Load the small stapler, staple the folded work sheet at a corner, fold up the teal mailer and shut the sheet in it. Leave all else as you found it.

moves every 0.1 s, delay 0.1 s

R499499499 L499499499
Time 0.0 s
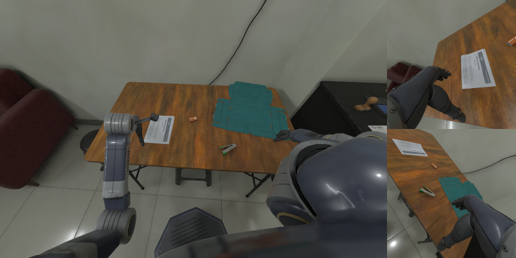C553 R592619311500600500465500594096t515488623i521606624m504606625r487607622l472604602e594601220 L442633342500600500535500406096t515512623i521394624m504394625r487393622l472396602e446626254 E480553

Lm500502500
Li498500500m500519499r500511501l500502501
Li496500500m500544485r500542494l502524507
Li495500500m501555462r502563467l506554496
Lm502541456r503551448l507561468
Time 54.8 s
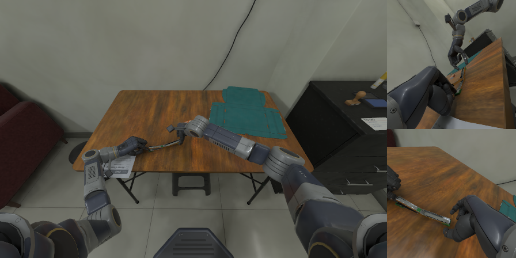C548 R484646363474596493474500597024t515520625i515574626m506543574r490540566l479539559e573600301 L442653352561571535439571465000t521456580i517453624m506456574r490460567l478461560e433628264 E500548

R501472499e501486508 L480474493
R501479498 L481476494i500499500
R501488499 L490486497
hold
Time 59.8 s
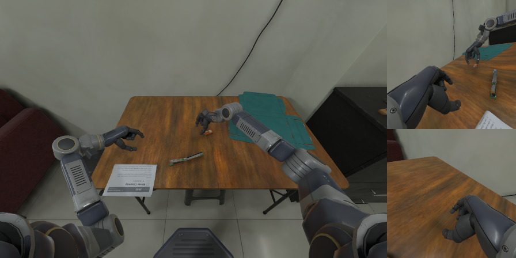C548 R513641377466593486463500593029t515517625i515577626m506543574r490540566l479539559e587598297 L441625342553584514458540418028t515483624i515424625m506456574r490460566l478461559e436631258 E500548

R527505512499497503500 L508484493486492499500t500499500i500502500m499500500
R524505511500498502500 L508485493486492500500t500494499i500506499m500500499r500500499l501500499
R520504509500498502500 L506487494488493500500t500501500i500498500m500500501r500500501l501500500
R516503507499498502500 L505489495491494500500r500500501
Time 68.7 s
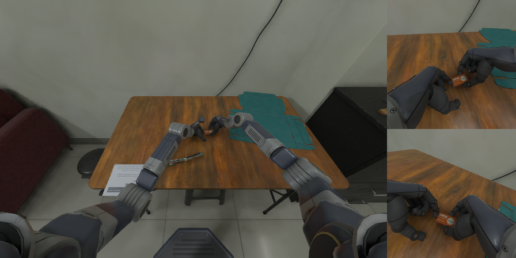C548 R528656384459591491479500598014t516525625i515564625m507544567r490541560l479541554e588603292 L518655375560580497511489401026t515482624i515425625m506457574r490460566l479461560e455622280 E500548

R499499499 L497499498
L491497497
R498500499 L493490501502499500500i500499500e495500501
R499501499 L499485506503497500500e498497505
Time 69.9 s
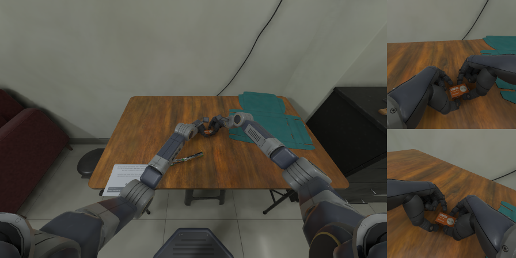C548 R528656384459591491479500598014t516525625i515564626m507544567r490541560l479541554e587603292 L520656383558581511519500402027t515482624i515424626m506457574r490460566l479461560e457621282 E500548

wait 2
Lt500495501i500506500
hold
Li500506500
Lt499494500i500506500
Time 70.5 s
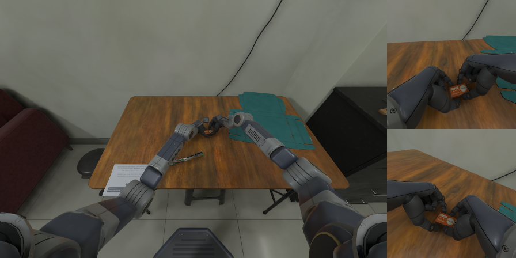C548 R528656384459591491479500598014t516525625i515564626m506544567r490541559l478541554e587603292 L520656382558581511519500402021t516479625i515429626m506457574r490460566l479461560e457621282 E500548

Lt499494499i500506499
Lt499493499i500506499
Lt499494500i500501500
Lt499497499i500503499
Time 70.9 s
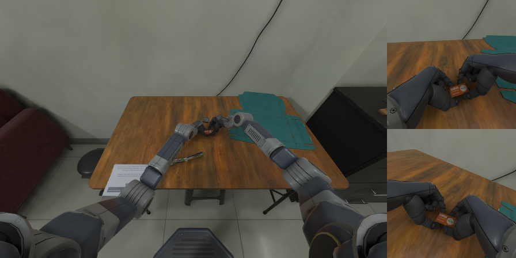C548 R528656384459591491479500598014t516525625i515564626m506544567r490541559l478541554e587603292 L520656382558581511519500402015t516475625i515434625m506457574r490460566l479461560e457621282 E500548

Lt500492498i501508498m500500498r500500498l500500498
Lt500488496i502513496m500500497r500500497l501500497
Lt500487496i502513496m500500497
Lt500492498i501509498m500500497r500500497l501499497
Lt499495499i500505499m500500497r500500497
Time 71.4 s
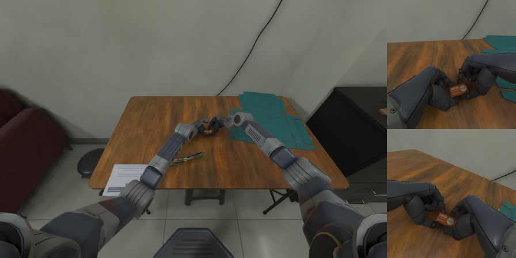C548 R528656384459591491479500598014t516525625i515564626m506544567r490541559l478541554e587603292 L520656382558581511519500402012t516473624i516435625m506456571r490460563l479461557e457621282 E500548

Lm500500497l500500498
Lm500500497r500499497l500500498
Lt500495499m500500497l500499498
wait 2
Lt500491498i501509498r500499499
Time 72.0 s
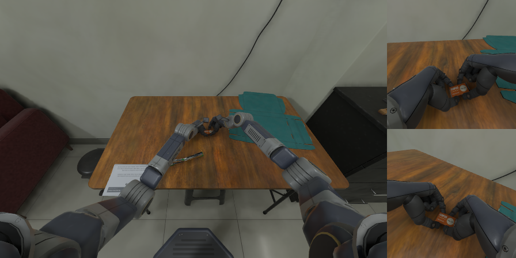C548 R528656384459591491479500598014t516525625i515564626m506544567r490541559l478541554e587603292 L520656382558581511519500402013t516474624i515435625m507456566r490459559l478459553e457621282 E500548

Lt501487497i502514496m500499499l500500499
Lm500499498r500499498l500499499
Lt500486496i502514496m500499498l500499498
Lm500499498r500499498
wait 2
R501501499
R503501499
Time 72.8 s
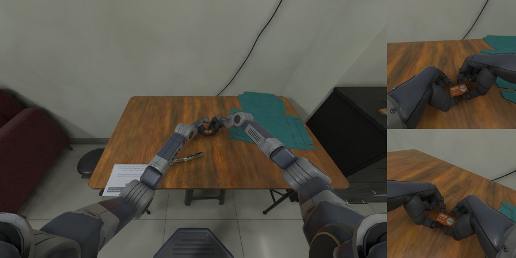C548 R528656384459591491479500598014t516525625i515564626m506544567r490541559l478541554e587603292 L520656382558581511519500402013t516473624i515435625m507455563r490458556l478458551e457621282 E500548

R505501500
R506501500
R507501500 Lt501483496i503517495
R508501501 Lt501480494i503520493
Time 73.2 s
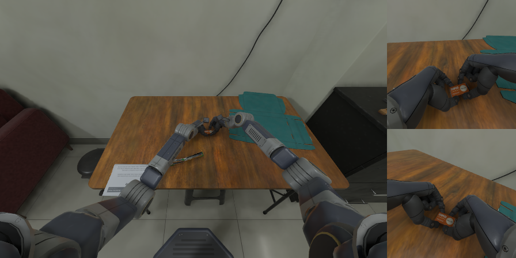C548 R529656384458590491479500598014t518524625i516563626m506544566r490541559l478541554e588603292 L521656382558581511518500402013t516473624i515435625m507455563r490458556l478458551e457621282 E500548

R508501501t497508498 Lt501477493i504523492
R508501501 Lt501474491i504525490
R506501500 Lt501476492i504523491m500500499
R506501500 Lt500484496i502515495r499499499l500500499
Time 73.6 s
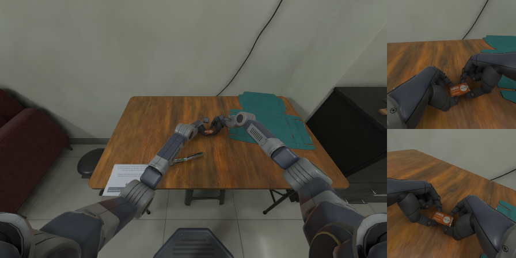C548 R531656385458590491479500598014t517524625i516563625m506544566r490541559l478541554e588603292 L520656382558581511519500402012t516473624i515436625m507455563r490458556l478458551e457621282 E500548

R507501501 Lt500483495i503516495
R507501501 Lt500485496i502514496
R506501500 Lt500486496i502513496
R505501500
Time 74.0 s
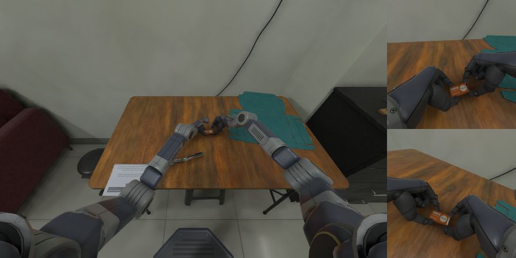C548 R533656386458590491479500598014t517525625i516563625m506544566r490541559l478541554e588603292 L520656383558581511519500402013t516473624i515435625m507455562r489457556l478458550e457621282 E500548

R506501500 Lt500485496i502515495l501500501
R506501500 Lt500486497i502514496
R505501500
Lt500483495i503517495
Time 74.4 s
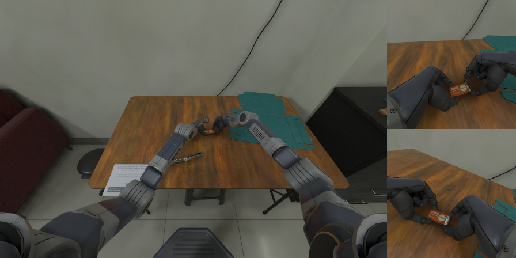C548 R535656386458590491479500598014t517525625i516563625m506544566r490541559l478541554e588603292 L520656382558581511519500402013t516473624i515435625m507455562r489457556l478458551e457621282 E500548

Lt501480494i504520493
Lt500486496i502514496
hold
Lt500485496i502516495
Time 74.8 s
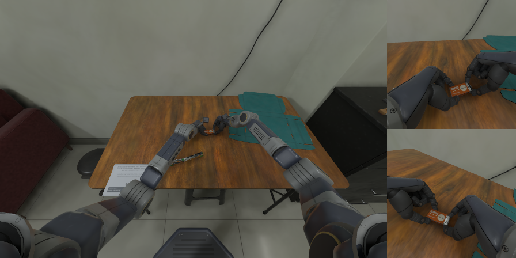C548 R535656386458590491479500598014t517525625i516563625m506544566r490541559l478541554e589603292 L520656383558581511519500402013t516473624i516435625m507455562r489457556l478458551e457621282 E500548

Rt498507499 Lt500486497i502514496
Rt499503499i500497499 Lt500486496
Rt500499500i500501500
Rt500498500i500502500
Rt500497500i500503500
Rt500496500i500504500
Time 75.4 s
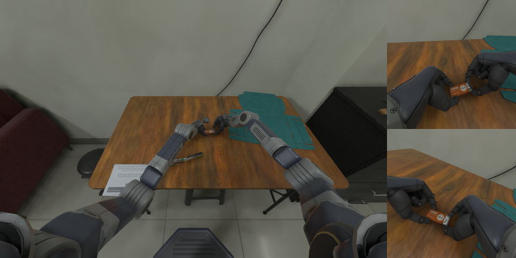C548 R535656386458591491479500598016t517523625i516564625m506544566r490541559l478541554e589603292 L520656382558581511519500402013t516473624i515435625m507455562r489457556l478458551e457621282 E500548

Rt499494500i500510500m500500502r500500502l500500502
Rt497494500i499511500m500501503r500498503l501498503
Rt497494500i499510500m500501504r500498503
Rt496496500i499506500m500500505r500499503l501499503
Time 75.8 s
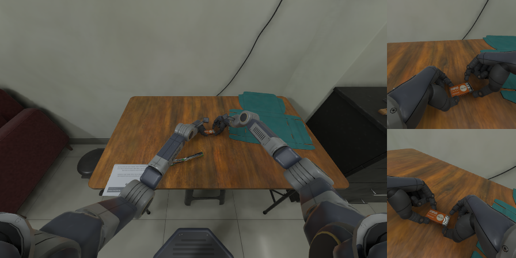C548 R535656386458591491479500598025t517519624i515573625m506544569r490540562l479539556e589603292 L520656382558581511519500402013t516473624i515435625m507455562r489457556l478458551e457621282 E500548

Rm500499505l500500502
Rt498504500i500499500r500501503l500500503
Rt499508499i501493499m500500499r500501500l500501500
Rm500500497r500501498l500501498
